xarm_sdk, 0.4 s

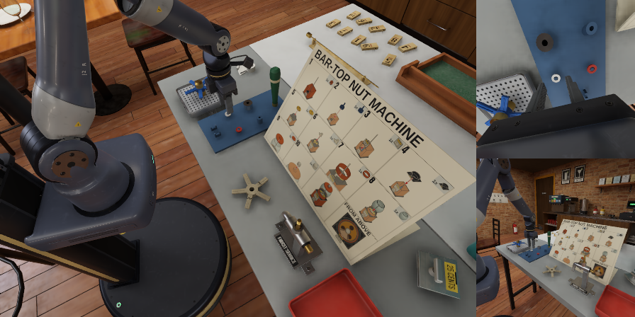R 424 220 55, -1 -2 -100, 28 -96 2, 40. Base. Camera 400 -405 646, 3 57 -82, 97 -20 -11
arm.set_servo_cartesian([424.2, 220.4, 55.4, 179.0, 0.7, 16.3])
arm.set_gripper_position(312)
base.move(0.0, 0.0, 0.0)

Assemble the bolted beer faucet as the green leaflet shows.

arm.set_servo_cartesian([425.2, 218.9, 55.6, 179.3, 0.7, 16.3])
base.move(0.2, -0.1, 0.0)
